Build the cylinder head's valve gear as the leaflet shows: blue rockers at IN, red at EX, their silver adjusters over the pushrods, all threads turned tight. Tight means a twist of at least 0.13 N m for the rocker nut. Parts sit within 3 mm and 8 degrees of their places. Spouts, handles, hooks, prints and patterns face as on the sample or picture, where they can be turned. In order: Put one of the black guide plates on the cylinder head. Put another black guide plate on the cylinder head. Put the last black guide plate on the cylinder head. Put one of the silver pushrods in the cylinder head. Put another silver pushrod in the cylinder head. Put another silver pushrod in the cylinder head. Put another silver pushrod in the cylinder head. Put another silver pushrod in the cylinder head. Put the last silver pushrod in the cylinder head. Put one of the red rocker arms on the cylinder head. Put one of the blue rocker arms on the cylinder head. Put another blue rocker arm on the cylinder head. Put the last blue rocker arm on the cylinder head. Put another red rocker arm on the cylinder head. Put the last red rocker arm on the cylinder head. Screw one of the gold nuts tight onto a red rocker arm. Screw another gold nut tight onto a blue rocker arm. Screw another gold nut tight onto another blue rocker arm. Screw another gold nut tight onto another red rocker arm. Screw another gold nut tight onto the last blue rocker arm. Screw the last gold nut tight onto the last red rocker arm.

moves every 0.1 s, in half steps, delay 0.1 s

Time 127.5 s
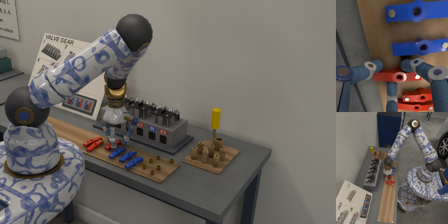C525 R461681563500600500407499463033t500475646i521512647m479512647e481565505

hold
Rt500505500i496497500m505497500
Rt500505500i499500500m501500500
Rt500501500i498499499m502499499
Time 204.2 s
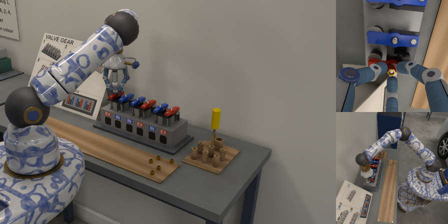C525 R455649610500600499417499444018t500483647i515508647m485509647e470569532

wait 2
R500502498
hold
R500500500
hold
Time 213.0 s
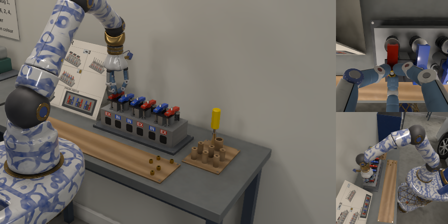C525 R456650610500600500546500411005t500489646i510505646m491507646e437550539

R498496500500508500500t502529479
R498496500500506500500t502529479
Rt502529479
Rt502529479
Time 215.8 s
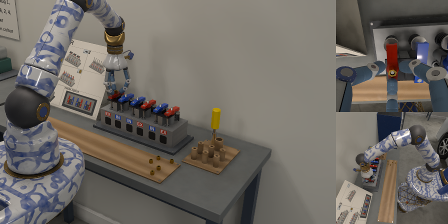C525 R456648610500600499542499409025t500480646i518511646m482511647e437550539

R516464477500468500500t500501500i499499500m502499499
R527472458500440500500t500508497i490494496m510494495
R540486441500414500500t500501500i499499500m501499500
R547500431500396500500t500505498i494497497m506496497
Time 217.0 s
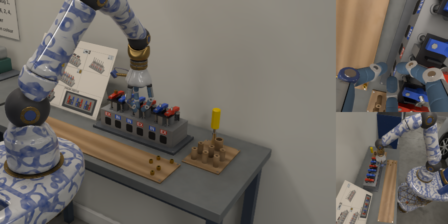C525 R482652568500600500554500584017t500483646i514509646m486508646e455542508

R549542425500386500500e550520445
R549546425500390500500e550524445
R545552431500396500500e552530452
R540558439498404500500e549534455
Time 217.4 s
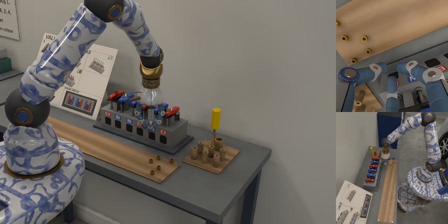C525 R493663552499600500472500596017t500483646i514509646m486508646e466547496

R533556452500424498500e544536467
R523554464500446498500
R512544479500468498500
R505530492498486500500
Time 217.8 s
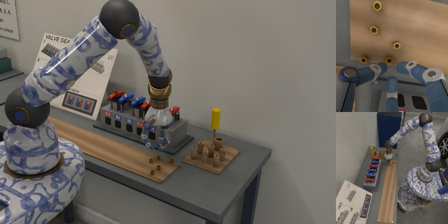C525 R498674544499600500434499575017t500483646i514509646m486508646e474555491

R502514498
hold
hold
hold
R500512500
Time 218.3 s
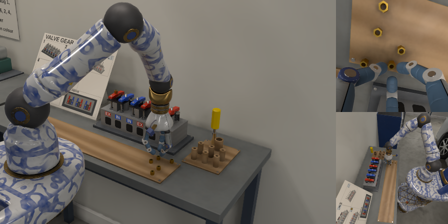C525 R498676544499600499432500573017t500483646i514509646m486508646e476556491

R500524500502502500500
R500524500
R500518500
R500510500
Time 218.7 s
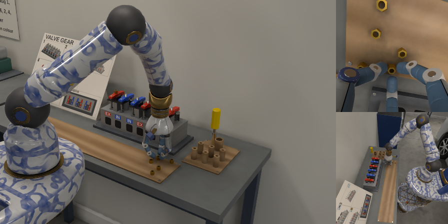C525 R498681543499600500433499574017t500483646i514509646m486508646e478558493

hold
hold
Rt500502500i498499500m502499500
Rt500505500i496498500m504498500
Ri496497500
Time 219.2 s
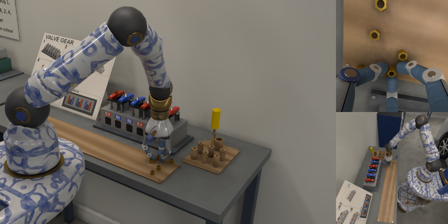C525 R498682544499600500433499574014t500485646i513508647m487507647e478558493

Rt500505500i496497500m504498500
Rt500501500i496497500m500499500
Rt500503499i496498498m504497498
Rt500507496i491495494m509494494
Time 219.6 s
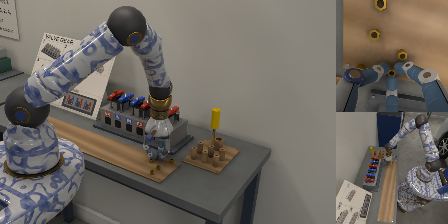C525 R498681544499600500433499574009t500487647i510506647m488506647e478558493

Rt500511494i487493491m514492491
R500498500
R500486500
R498472504500496498500
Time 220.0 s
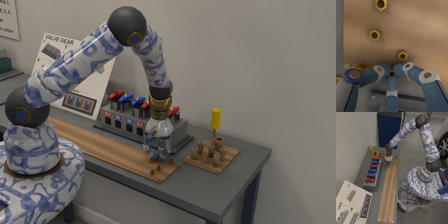C525 R498680544499600500433499574007t500489646i509506646m490506646e477558493

R491450517500484500500
R482432533498466500500
R470424552498442500500
R459422571500422500500e492492505
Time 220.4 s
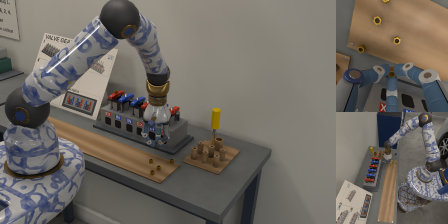C525 R494667551500600500416500554007t500489646i509506646m490506646e472552492

R452426585500412502500e501504514
R449432591500406502500e508512529
R447440594500402500500e513518539
R445446596500398500500
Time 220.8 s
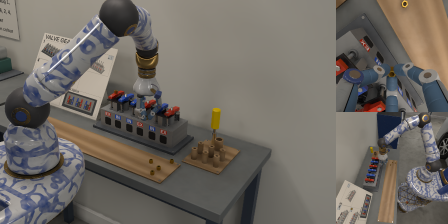C525 R484651570500600499401500486007t500489646i509506646m490506646e473554498

R445452598500396502500
R445458596500398502500
R449470591502404500500
R454482581502412500500i489492493m513493493
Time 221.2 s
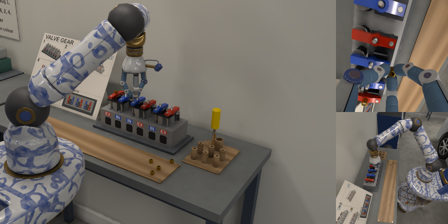C525 R472642592500600499440499420007t500489646i509506646m490506646e476562513

R463496564500430500500
R470508550502446500500e501534548
R482516531502468500500e504526528
R493518512502486500500e503514512
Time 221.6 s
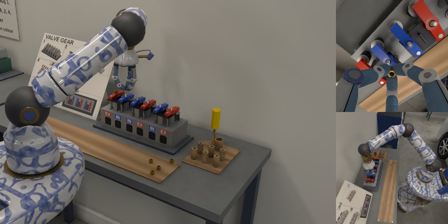C525 R466643603500600499478499403007t500488646i510505646m490506646e475569524

R498512504e502506502
Re502502500
hold
hold
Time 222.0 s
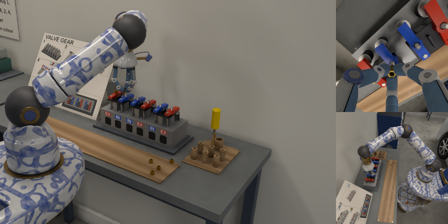C525 R465645604500600500479500402007t500488646i510505646m490506646e476570524

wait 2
R502504498
R502510498
R502512500
R500510500
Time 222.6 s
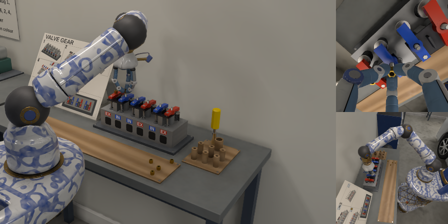C525 R466646604500600500479500402007t500488646i510505646m490506646e476570524

R500512500
R500512500i488494493
R500508500
hold
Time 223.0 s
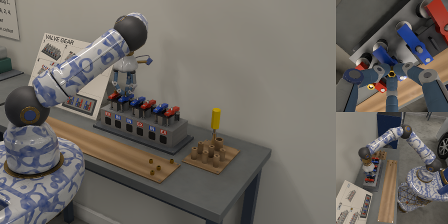C525 R466649604500600500479500402007t500489646i510506646m490506646e477571525

hold
R500500500500530500500
R500500500500566500500
R500500500500590500500
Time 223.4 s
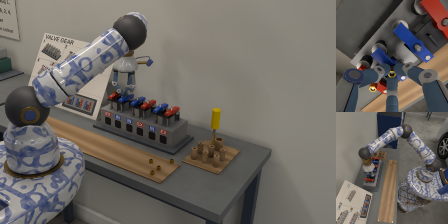C525 R466649604500600500456500410007t500489646i510506646m490506646e475569525

R500500500500604500500e482480503
R500500500500614500500
R500500500500614502500
R500500500500614502500
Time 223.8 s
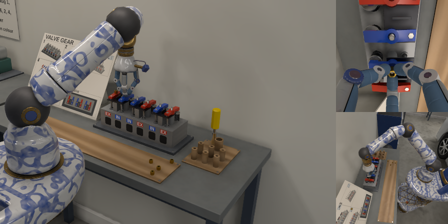C525 R466649603500600500404500473007t500489646i510506646m490506646e470563526

R500500500500616500500e475478506
R500500500498612500500
R500500500500614500500
R500500500500614500500
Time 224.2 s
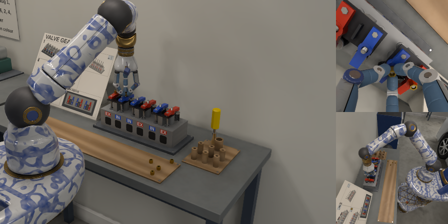C525 R466649603500600500418500557007t500489646i510506646m490506646e464558527

R500500500500614500500
R500500500500614500500e475484508
R500500500500614500500m511491493
R500500500500614502500
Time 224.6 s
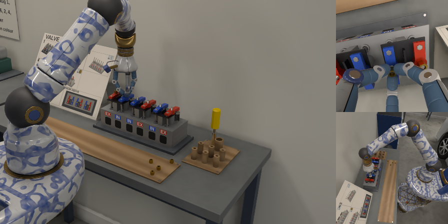C525 R466649603500600500491500600007t500489646i510506646m490506646e458554529

R500500500500614500500
R500500500500612500500
R500500500500614500500
R500500500500616500500e477492508
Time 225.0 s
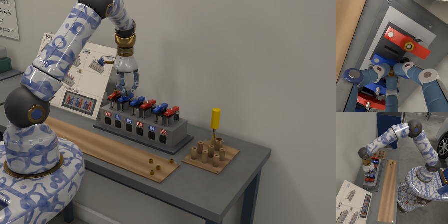C525 R466649603500600500571500570007t500489646i510506646m490506646e451551532

R500498500500614500500
R500500500500614500500
R500500500500614500500
R500498500500614500500
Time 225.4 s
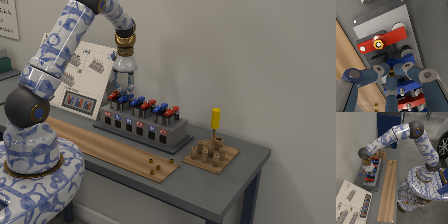C525 R466649603500600499599500489007t500489646i510506646m490506646e445550534

R500498500500614500500
R500500500500614500500
R500500500500614498500e479496507
R500498500500614498500
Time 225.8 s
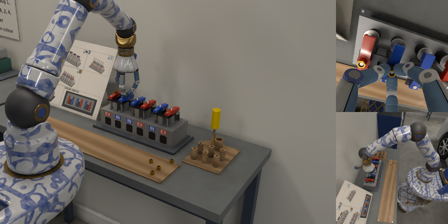C525 R466649603500600499555499417007t500489646i510506646m490506646e440549536

R500498500500612500500
R500498500500598500500
R500498500500576500500
R500498500500542500500
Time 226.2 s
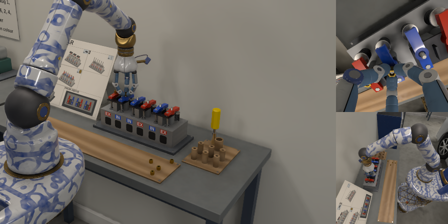C525 R466649603500600499485499401007t500489646i510506646m490506646e435549538

R500498500500514500500
hold
hold
Rt500505498i494497497m506496497
R500498500500492500500t500499500i499500500m501500500
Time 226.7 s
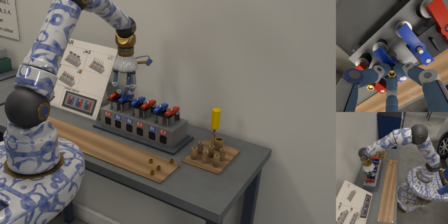C525 R466649603500600499479499402007t500488646i510506646m490506646e435549538

R500498500500466500500i501500500m499500500
R500500500500438500500t500498500i501501500m499501500
R500500500500414500500i502501499m498501499
R500500500500398500500t500498499
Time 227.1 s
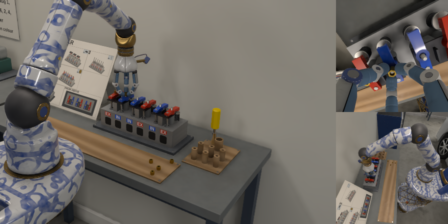C525 R466649603500600499523499403012t500486646i512508647m487507647e437549537

R500500498500392500500i502500499m499501499
R500500498500388500500t500499500m499501500
R500500500500388500500i501500500
R500500500500390500500t500499501i501500501
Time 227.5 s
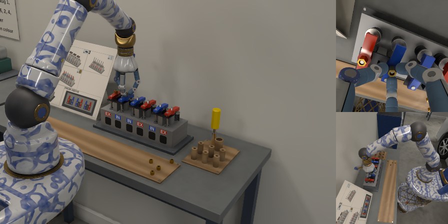C525 R466649603501600499588499453015t500485646i514508646m486508646e442549535

R500500500500392500500
R500500500500390500500t500499500e531506488
R500498500500390500500t500499500
R502498500500390500500
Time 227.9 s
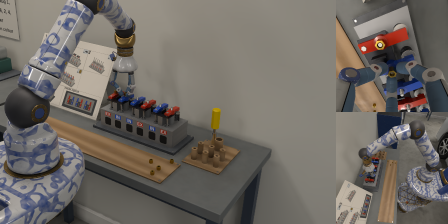C525 R466649603501600500594500535016t500484646i514508647m486508646e448550533

R500500500500388500500
R500500500498388500500
R500500500498390500500
R500500500500392500500e531514488
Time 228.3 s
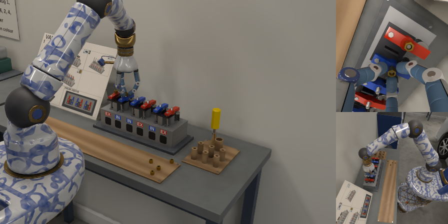C525 R466649603501600499535500594016t500483646i514508647m486508646e453552531

R500500498500390500500
R500498498500388500500
R500500500498388500500
R500500500498390500500
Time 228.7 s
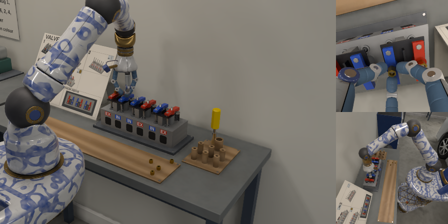C525 R466649603501600500453501588017t500483646i514508647m486508646e459555529

R500500500500390500500e533520490
R500500500500388500500
R500500500500388500500
R498500500500392500500
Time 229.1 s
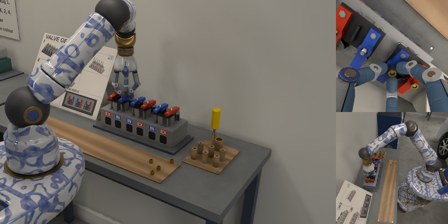C525 R466649604500600500403500523017t500483646i514508647m486508646e466559527

R500500498500406500500
R500500500500428500500e520520497
R500500500500458500500
R500500500
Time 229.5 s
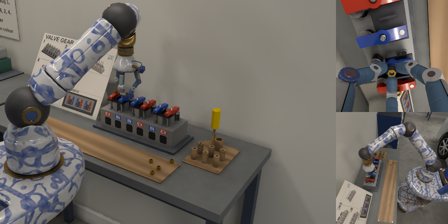C525 R466649604500600500405500468017t500483646i514508647m486508646e470563526

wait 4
R500500500
hold
hold
Rt500505500i496498500m504498500
R500500500500506500500
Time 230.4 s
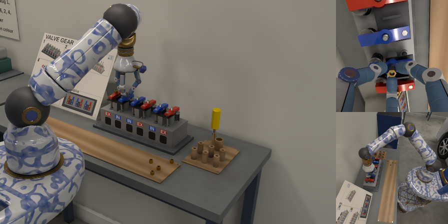C525 R466649603500600500405500468015t500484647i514508647m487507646e470563526

R500500500500532500500t500505500i495498500
R500500500500562500500t500505500i495497500m502499500
R500500500500586500500t500502499i497498498m503498498
R500500500500602500500t500506496i491495494m508495495
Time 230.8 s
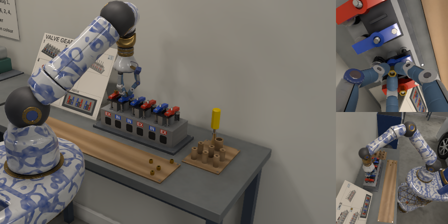C525 R466649603500600500401500510009t500488647i511506648m489507647e466560527

R498500500500610500500t500510494i487493491m513492492e477482506
R500500500500610500500i486493491m513492492
R500500500500612502500t500510495
R500498500500610500500i487493493m512492493
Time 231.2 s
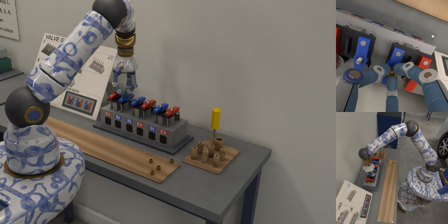C525 R466649603500600500442500582007t500488646i510505646m490506646e461556528

R500498500500610500500
R500498500500612500500
R500498500500612500500
R500498498500610500500e477490506
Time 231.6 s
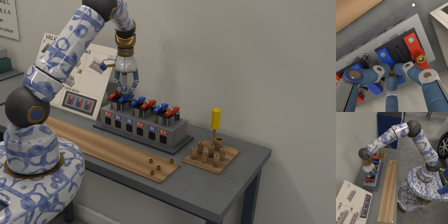C525 R466649603500600499524501597007t500488646i510505646m490506646e454552531

R500498500500610500500
R500500500500610500500
R500498500500612500500
R500498498500610500500
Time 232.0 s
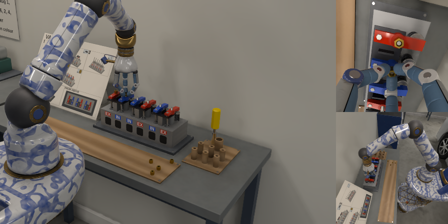C525 R466649603500600499589501546007t500488646i510505646m490506646e448551533

R500500498500610500500
R500500500500610498500e479494509
R500498500500612498500
R500498500500610500500
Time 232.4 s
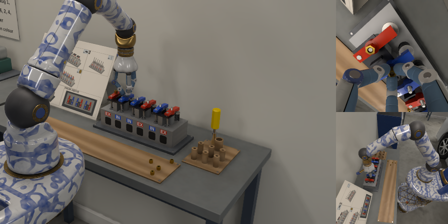C525 R466649603500600499593500463007t500488646i510505646m490506646e443549535

R500500500500610500500
R500500500500612500500
R500500498500610500500
R500500500500606500500
